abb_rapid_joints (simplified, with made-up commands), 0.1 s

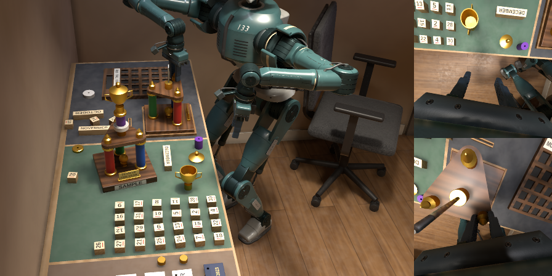R joints 104 35 -95 127 -79 86 91, 323 -92 179, 0 0 -100, 0 -100 0, 24. L joints 131 77 -123 118 -79 85 -2, 391 337 206, 11 -9 -99, -65 -76 -1, 54. Torso joints 329. Base. Camera 1368 1315 1202, -52 -60 -60, -77 63 4
T_ROB_R: MoveAbsJ [103.8,35.4,-94.9,126.9,-79.2,85.8,90.9], v10, fine, tool0;
T_ROB_R: g_MoveTo 23.9;
T_ROB_L: MoveAbsJ [131.2,77.0,-122.6,118.1,-78.9,84.7,-1.6], v10, fine, tool0;
T_ROB_L: g_MoveTo 54.0;
Set_torso [329.1];
Set_base [0.0,0.0,0.0];

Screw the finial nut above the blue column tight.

T_ROB_R: MoveAbsJ [105.7,35.2,-96.8,126.9,-78.4,84.2,115.1], v80, fine, tool0;
T_ROB_R: g_MoveTo 38.9;
Set_base [0.0,0.2,0.0];
